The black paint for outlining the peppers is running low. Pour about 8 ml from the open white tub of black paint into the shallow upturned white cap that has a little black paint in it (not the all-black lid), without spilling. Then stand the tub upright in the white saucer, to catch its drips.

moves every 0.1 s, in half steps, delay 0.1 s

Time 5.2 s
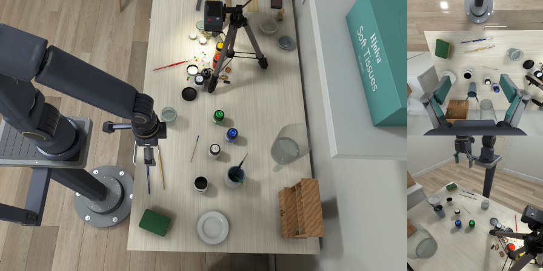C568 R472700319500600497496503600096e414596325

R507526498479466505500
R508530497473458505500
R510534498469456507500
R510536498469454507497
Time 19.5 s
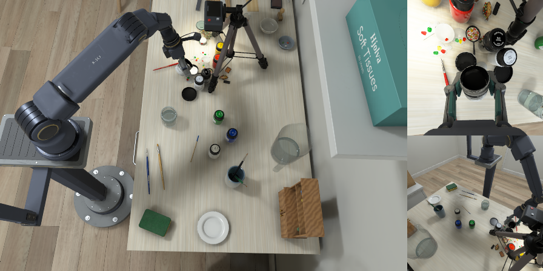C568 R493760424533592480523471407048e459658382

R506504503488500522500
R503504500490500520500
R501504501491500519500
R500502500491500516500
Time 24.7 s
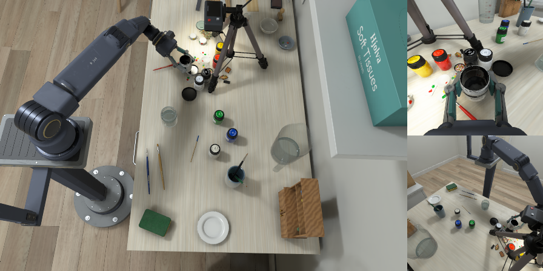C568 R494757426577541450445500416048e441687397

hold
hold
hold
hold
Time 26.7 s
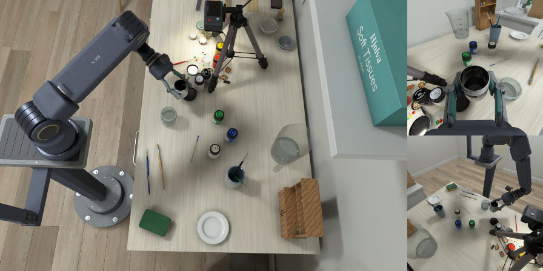C568 R491741385571541442437500423048e459654380

R499494391499510501500e525476455
R502498391497510500500e525480455
R504500392500510500500e525484455
R507500392500510500500e523486454
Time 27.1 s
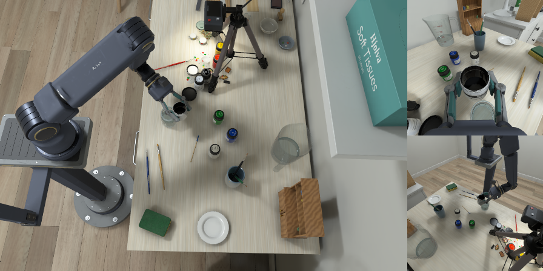C568 R491740361567541438432500427048e465648370

R508504393500510500500e525492452
R509506392500508500500e525496449
R512506395500508500500e523498448
R514508396500508500500e525502447
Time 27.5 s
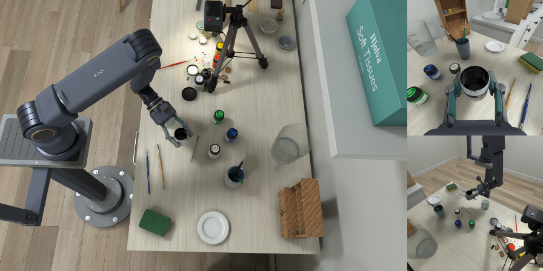C568 R493741337563541434427500431048e471646359

R517512396499508501500e524506444
R521514397499508501500e523510442
R525516398500508500500e521512441
R525520401500508500500e519514441
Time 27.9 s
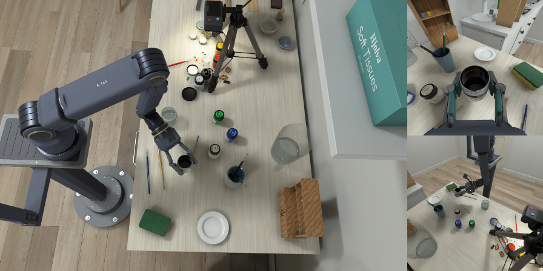C568 R497743314558541430423500436048e476647347

R527522408500508500500e516518444
R529522418500506500500
R528520434500504500500
R526518451
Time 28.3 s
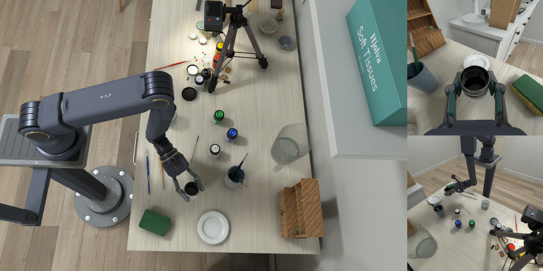C568 R503748293554541427420500440048e480651335

R521514468
R512510481
R505506491
hold
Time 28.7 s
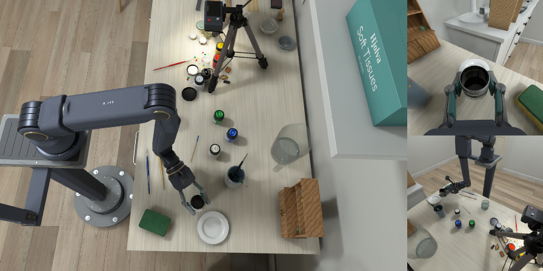C568 R507751285554541426419500441048e481654330

hold
R501498501
hold
hold
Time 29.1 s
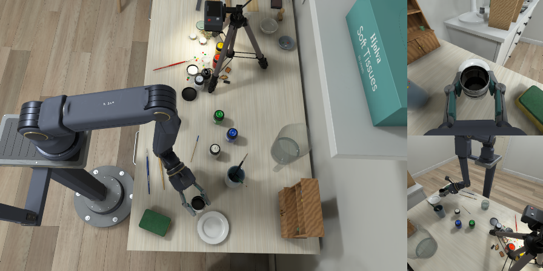C568 R507752285554541426419500441048e481654329

R507500493
R515500481
R525502466
R533504455
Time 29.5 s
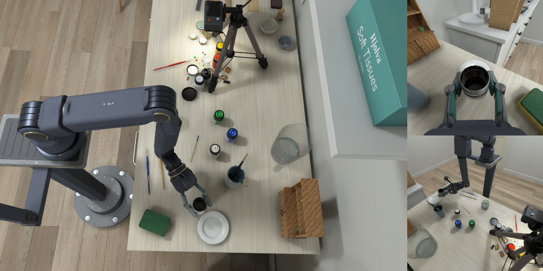C568 R509752283554540426419500441048e481654328

R539510449
R539518449
R534532457
R524542468
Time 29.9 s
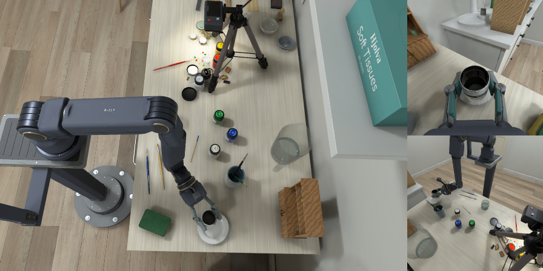C568 R517754272554541426419500441048e482657322

R513538482
R505528494
R501516499
R500508500
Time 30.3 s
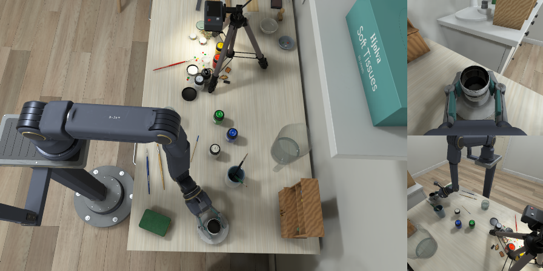C568 R521762268554540426419500441048e483665319

hold
hold
hold
R500502500500500500522
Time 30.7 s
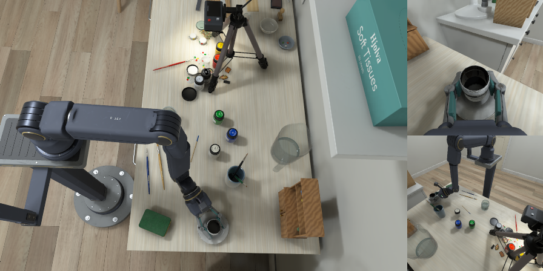C568 R521763267554541426419500441048e483666319

hold
hold
hold
hold
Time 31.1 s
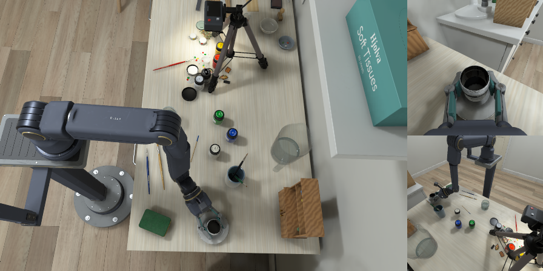C568 R521763267554541426419500441049e483666319

hold
hold
hold
R499496504
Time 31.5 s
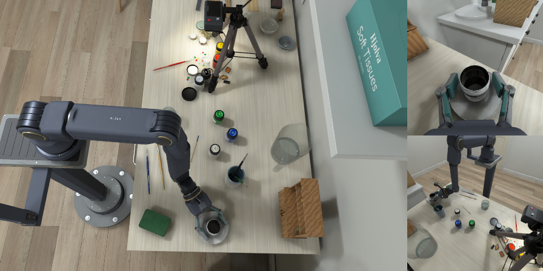C568 R521763267554541426419500441070e483666319

R493494510
R485486519
R479476529
R473466538
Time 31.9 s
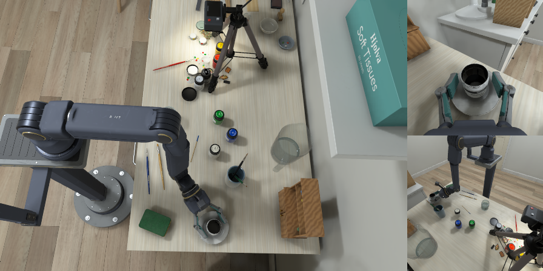C568 R519761270554541426419500441070e483664320

R469452542e491450519
R469444542
R473442538
R477446531
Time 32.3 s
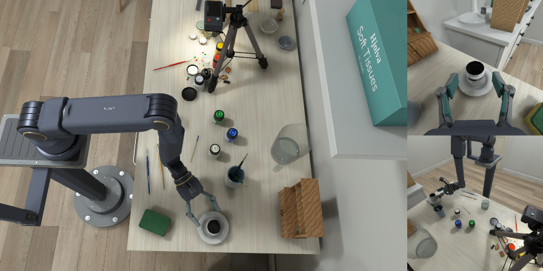C568 R513752279554541426419500441070e481654325

R483454522
R488466516
R493476510
R497486506
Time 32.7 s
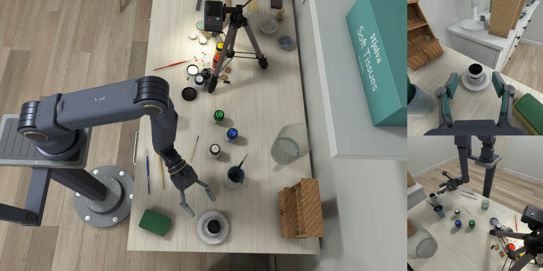C568 R509741284554541426419500441070e477644329

hold
hold
hold
hold
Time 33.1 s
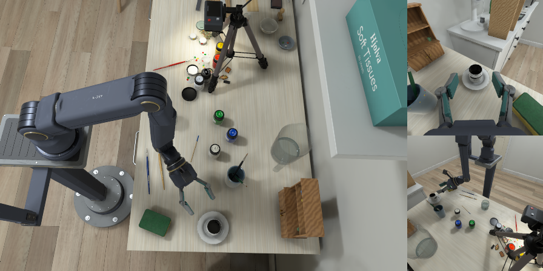C568 R508740285554541426419500441070e476642329

hold
hold
hold
hold
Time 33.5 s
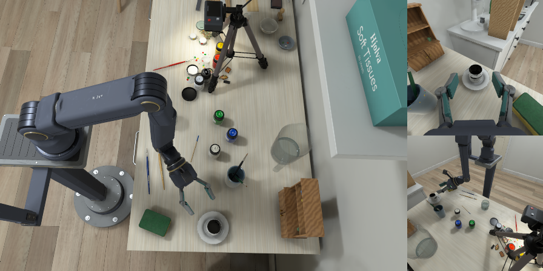C568 R508740285554541426419500441070e476642329

hold
hold
hold
hold
